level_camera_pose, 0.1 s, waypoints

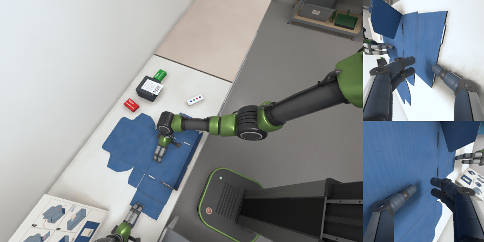R -146 871 197, -32 65 -69, -26 -76 -60, 26, tips 0 -22 145, 12 21 147, -12 21 147. L -231 872 -43, 33 63 70, -27 78 -56, 31, tips 0 25 145, 12 -23 146, -12 -23 146. Base. Camera 903, -4 91 42, 100 4 0
R463718299468565431474424440026t500500500i500500500m500500500 L442718239533563570473578444031t500500500i500500500m500500500 B500500500

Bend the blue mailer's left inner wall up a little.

R465721298468564430473424441057t500470503 L443716241534561571473579445034t500502501i500499500m500499500
